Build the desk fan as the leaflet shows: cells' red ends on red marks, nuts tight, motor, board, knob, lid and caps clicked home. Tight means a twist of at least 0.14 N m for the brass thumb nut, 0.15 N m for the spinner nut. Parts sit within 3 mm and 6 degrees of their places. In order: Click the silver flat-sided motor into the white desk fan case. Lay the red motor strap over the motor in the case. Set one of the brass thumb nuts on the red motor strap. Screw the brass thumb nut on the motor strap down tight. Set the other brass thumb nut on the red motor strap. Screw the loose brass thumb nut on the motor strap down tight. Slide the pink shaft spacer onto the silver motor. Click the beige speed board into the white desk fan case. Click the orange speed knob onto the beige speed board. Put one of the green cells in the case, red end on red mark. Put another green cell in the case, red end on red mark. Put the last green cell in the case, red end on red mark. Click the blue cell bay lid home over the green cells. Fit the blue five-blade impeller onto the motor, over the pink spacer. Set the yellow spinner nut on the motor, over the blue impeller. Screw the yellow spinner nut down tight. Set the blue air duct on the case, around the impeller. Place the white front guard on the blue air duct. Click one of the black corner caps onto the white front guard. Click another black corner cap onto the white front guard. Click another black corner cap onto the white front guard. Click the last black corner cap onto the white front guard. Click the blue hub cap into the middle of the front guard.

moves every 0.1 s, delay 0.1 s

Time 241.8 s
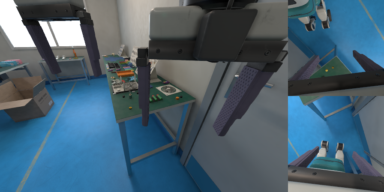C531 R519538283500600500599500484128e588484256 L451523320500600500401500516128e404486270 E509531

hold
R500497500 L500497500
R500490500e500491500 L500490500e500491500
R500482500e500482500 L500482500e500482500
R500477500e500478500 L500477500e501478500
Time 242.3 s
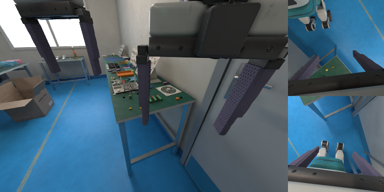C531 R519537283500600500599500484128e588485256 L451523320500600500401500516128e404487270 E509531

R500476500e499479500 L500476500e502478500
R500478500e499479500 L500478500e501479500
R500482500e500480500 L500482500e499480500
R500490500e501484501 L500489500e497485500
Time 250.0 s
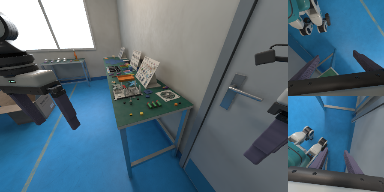C531 R571560282500600500594500535060e628514238 L431562306504600499402504517128e373522263 E509531

L499498498500500502500e501495499
L499499499500500502500e501495499
L499499499
hold
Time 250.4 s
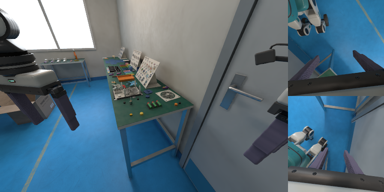C531 R571559282500600500594500535060e628514238 L430561305500600500401500517128e373519263 E509531

hold
hold
B500500502
B501500507
B503500515
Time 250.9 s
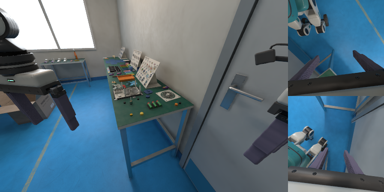C531 R571559282500600500594500535060e628514238 L430561305500600500401500517128e374519263 E509531

B504500523
R499500501 L499501500 B505500531
B505500537
L499500500 B506500544
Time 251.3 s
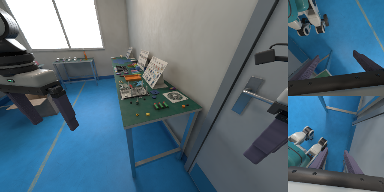C531 R570559282500600500594500535060e628514236 L430561305500600500401500517128e374519264 E509531

B508501550
B509501556
L499500500500499500500 B510501562
B510500567
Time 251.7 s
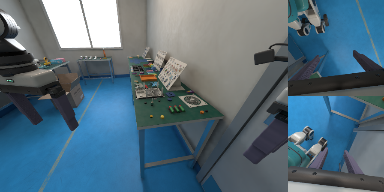C531 R570559282500600500594500535060e628514235 L430561305500600500401501516128e374519265 E509531

B511500570
B511501574
R499500501 B512501577
B512501580
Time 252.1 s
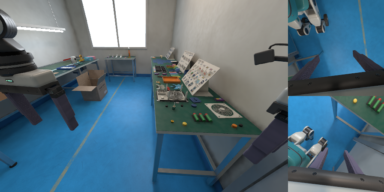C531 R570559282500600500594500535060e628514234 L430561305500600500401501516128e375519265 E509531

B512501581
B512501582
B513501583
B513501582
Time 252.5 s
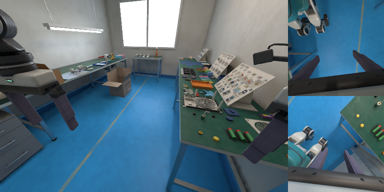C531 R570559282500600500594500535060e628514234 L430561305501600500401501516128e375519265 E509531

L500500500500500501500 B513501581
B512501579
B511501576
B511501573
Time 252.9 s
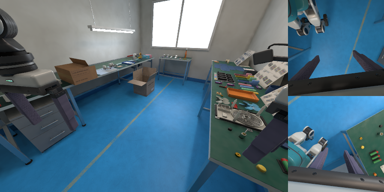C531 R570559282500600499594500535060e628514234 L430561305500600500401500516128e375519265 E509531

B511500569
B510500565
B509501560
R500500499 B508501554
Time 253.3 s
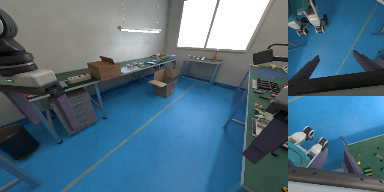C531 R570559282500600500594500535060e628514235 L430561305500600500401500516128e374519265 E509531

B507500548
L501500500 B506500542
B506500535
B505500528
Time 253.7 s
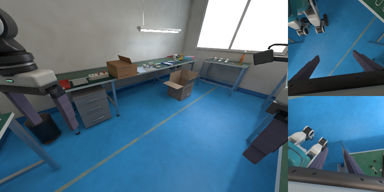C531 R570559282500600500594500535060e628514237 L430561305500600500401500516128e374519264 E509531

R501500500 B503500520
L501500500 B502500513
R501500499 L501500500500501500500
B503500500
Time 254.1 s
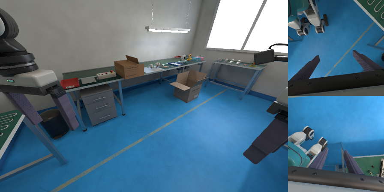C531 R571559282500600500594500535060e628514238 L430561305500600500401500516128e374519263 E509531

B507500496
B514500493
B520500490
B526500488
